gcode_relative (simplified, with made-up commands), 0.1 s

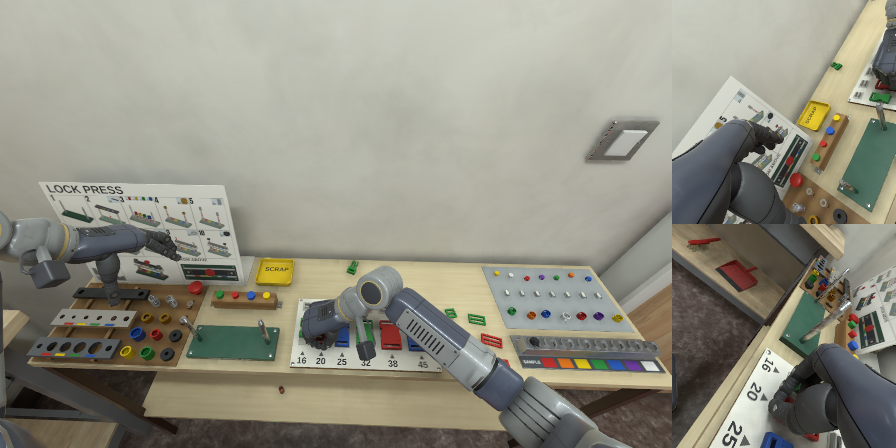R 390 52 825, -2 0 -100, -3 100 0, 0, tips 19 41 124, 18 53 125, 7 43 69, -10 40 62, -21 40 56. L 406 367 1045, 0 0 -100, -87 50 0, 96, tips 15 12 123, 21 -106 124, 4 -106 125, -13 -107 122, -28 -104 102. Base. Camera 111 5 1482, 72 3 -70, 5 -100 0

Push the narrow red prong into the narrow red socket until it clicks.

T1 G91 G1 X-4.3 Y-0.6 Z-0.1
T1 M100 (index) -0.5 1.6 0.0
T1 M100 (middle) 0.0 0.0 -1.1
T2 G91 G1 X0.6 Y0.1 Z-0.3
M100 (base) 0.3 0.1 0.0
